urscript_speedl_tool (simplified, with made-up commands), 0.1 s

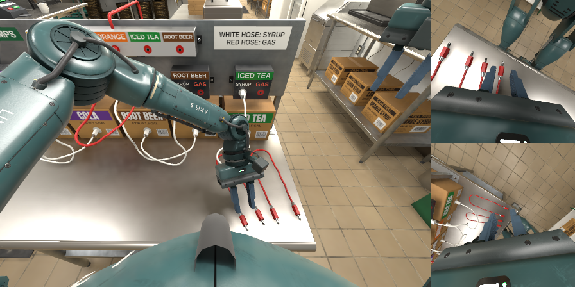R 333 166 311, 1 100 0, 71 -1 -70, 30. L 76 445 206, 17 82 -54, -95 0 -30, 30. Base. Head 0 46. Camera 520, 0 72 70, 100 0 0

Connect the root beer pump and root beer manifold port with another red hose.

right: speedl(in_tool([0.000, 0.000, 0.000, 0.00, 0.00, 0.00]), a=5)
right: rq_move(184)
left: speedl(in_tool([0.000, 0.000, 0.000, 0.00, 0.00, 0.00]), a=5)
left: rq_move(184)
set_base([0.000, 0.000, 0.00])
set_head([0.00, 0.00])
